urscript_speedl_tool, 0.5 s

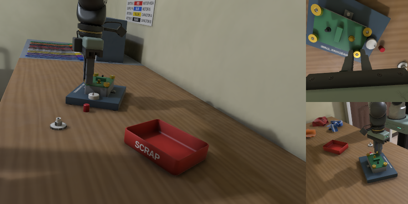R -166 184 683, 0 100 0, 45 0 -89, 16. Camera 256, 5 32 95, 99 -14 0

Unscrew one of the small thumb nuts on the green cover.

speedl(in_tool([0.000, 0.000, -0.004, 0.00, 0.00, 0.00]), a=5)
rq_move(184)
